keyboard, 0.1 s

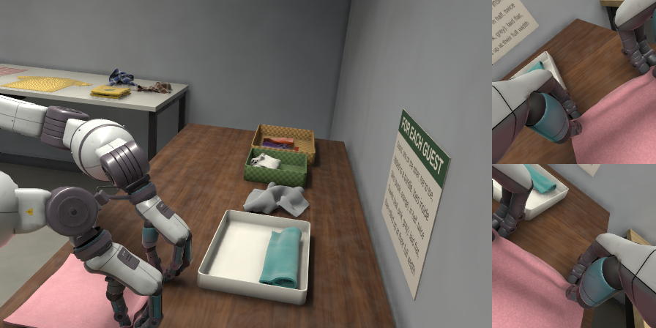R -158 581 707, -6 100 0, 99 6 -9, 3, tips 22 45 153, 29 69 154, 6 68 154. L -131 580 884, -6 100 1, -97 -6 23, 1, tips 22 -47 153, 30 -70 155, 6 -68 154. Base. Camera 1402, 3 33 94, 100 -9 0

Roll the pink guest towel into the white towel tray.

R> r1 x3 L> r1 x1
